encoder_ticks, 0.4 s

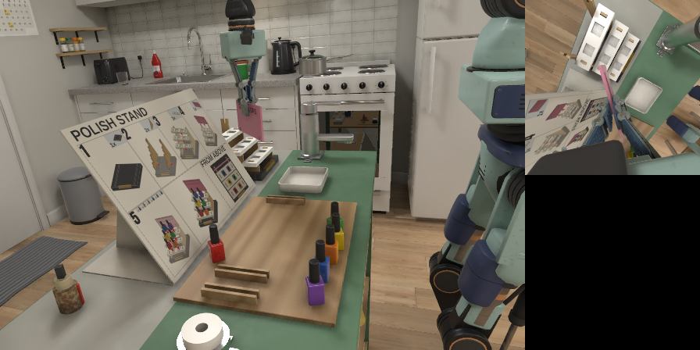R joints -9 42 -10 85 9 54 44, 599 30 207, 1 1 -100, -74 -68 -2, 4. Torso joints 442. Base. Camera 271 905 376, 31 -88 -35, -95 -30 -8
1941,2523,1932,3012,2154,2659,2546,4,442,0,0,2048

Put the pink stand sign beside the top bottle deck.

1980,2599,1889,2821,2192,2776,2672,0,442,0,0,2048
